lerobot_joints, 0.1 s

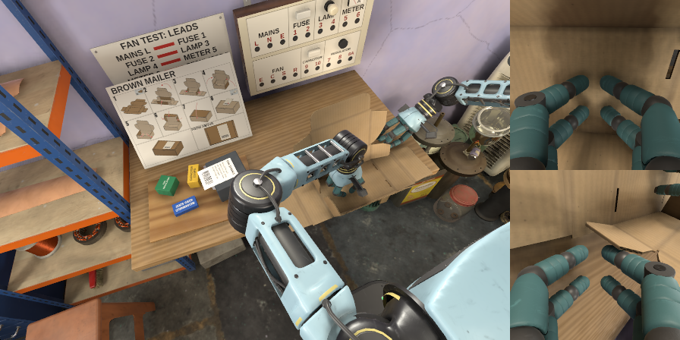R joints 76 59 -103 75 -36 56 79, 517 -240 811, 8 74 -67, -1 67 74, 12, tips 18 -14 131, 19 14 131, -19 14 131, -19 -14 131. L joints 88 13 -109 91 -92 63 165, 432 -33 799, 2 -13 -99, 6 99 -13, 10, tips 19 12 131, 19 -14 131, -19 -14 131, -19 14 131. Torso joints 651. Base. Camera 109 311 1559, 56 -13 -82, -40 -91 -12
{"right_j1.pos": 75.7, "right_j2.pos": 58.7, "right_j3.pos": -102.6, "right_j4.pos": 74.7, "right_j5.pos": -35.8, "right_j6.pos": 56.1, "right_j7.pos": 79.1, "right_grip.pos": 11, "right_thumb_x.pos": 18.5, "right_thumb_y.pos": -14.1, "right_thumb_z.pos": 131.3, "right_index_x.pos": 18.6, "right_index_y.pos": 14.2, "right_index_z.pos": 131.2, "right_middle_x.pos": -18.6, "right_middle_y.pos": 13.9, "right_middle_z.pos": 131.0, "right_ring_x.pos": -18.6, "right_ring_y.pos": -13.9, "right_ring_z.pos": 131.1, "left_j1.pos": 88.2, "left_j2.pos": 13.0, "left_j3.pos": -109.3, "left_j4.pos": 90.7, "left_j5.pos": -91.6, "left_j6.pos": 62.5, "left_j7.pos": 165.1, "left_grip.pos": 9, "left_thumb_x.pos": 18.7, "left_thumb_y.pos": 12.3, "left_thumb_z.pos": 130.6, "left_index_x.pos": 18.6, "left_index_y.pos": -13.7, "left_index_z.pos": 130.9, "left_middle_x.pos": -18.6, "left_middle_y.pos": -14.1, "left_middle_z.pos": 131.4, "left_ring_x.pos": -18.6, "left_ring_y.pos": 13.9, "left_ring_z.pos": 131.2, "t1.pos": 651.1, "forward.pos": 0.0, "left.pos": 0.0, "turn_left.pos": 0.0}

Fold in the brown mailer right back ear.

{"right_j1.pos": 76.0, "right_j2.pos": 64.5, "right_j3.pos": -104.0, "right_j4.pos": 86.4, "right_j5.pos": -38.5, "right_j6.pos": 51.0, "right_j7.pos": 82.3, "right_grip.pos": 11, "right_thumb_x.pos": 18.5, "right_thumb_y.pos": -14.2, "right_thumb_z.pos": 131.6, "right_index_x.pos": 18.6, "right_index_y.pos": 14.2, "right_index_z.pos": 131.3, "right_middle_x.pos": -18.6, "right_middle_y.pos": 14.4, "right_middle_z.pos": 130.8, "right_ring_x.pos": -18.6, "right_ring_y.pos": -13.8, "right_ring_z.pos": 130.9, "left_j1.pos": 87.2, "left_j2.pos": 13.0, "left_j3.pos": -110.0, "left_j4.pos": 90.5, "left_j5.pos": -92.9, "left_j6.pos": 61.0, "left_j7.pos": 165.4, "left_grip.pos": 16, "left_thumb_x.pos": 17.7, "left_thumb_y.pos": 20.5, "left_thumb_z.pos": 133.6, "left_index_x.pos": 18.6, "left_index_y.pos": -13.7, "left_index_z.pos": 130.9, "left_middle_x.pos": -18.6, "left_middle_y.pos": -14.4, "left_middle_z.pos": 130.8, "left_ring_x.pos": -18.6, "left_ring_y.pos": 15.7, "left_ring_z.pos": 132.2, "t1.pos": 650.2, "forward.pos": 0.1, "left.pos": 0.1, "turn_left.pos": 0.0}
